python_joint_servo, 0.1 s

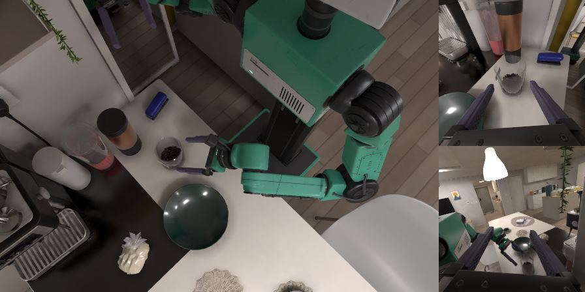R joints -10 46 52 108 -45 95 -33, 315 -272 383, 36 93 -10, 88 -37 -29, 80. L joints 4 27 -32 124 -139 56 -16, 376 -78 81, 43 -69 -58, -85 -53 0, 80. Torso joints 812. Camera 498 192 970, -22 -24 -95, -72 69 0
right.servo_j([-0.176, 0.797, 0.901, 1.893, -0.788, 1.650, -0.584])
right.gripper.move(0.080)
left.servo_j([0.065, 0.477, -0.562, 2.161, -2.432, 0.986, -0.281])
left.gripper.move(0.080)
torso.move(0.812)

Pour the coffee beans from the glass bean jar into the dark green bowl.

right.servo_j([-0.177, 0.796, 0.902, 1.894, -0.788, 1.651, -0.583])
left.servo_j([0.094, 0.422, -0.602, 2.078, -2.464, 0.956, -0.298])
